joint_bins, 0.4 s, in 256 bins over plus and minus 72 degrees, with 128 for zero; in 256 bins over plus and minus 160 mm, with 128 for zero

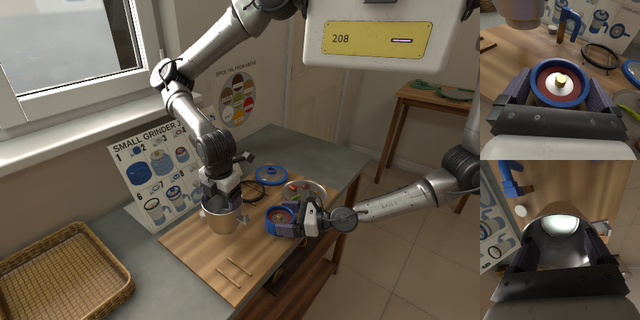R joints 19 55 -58 119 -133 84 -111, 310 -280 164, -8 -3 -100, 22 98 -5, 78. L joints 2 12 -70 74 -46 20 -133, 191 -140 49, 11 -97 -22, -99 -11 0, 90. Torso joints 673. Base. Camera 792 15 645, -76 -37 -53, -42 91 -3

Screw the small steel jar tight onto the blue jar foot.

127 132 115 145 115 124 102 231 128 128 128 128 128 128 128 228 128 128 128 128
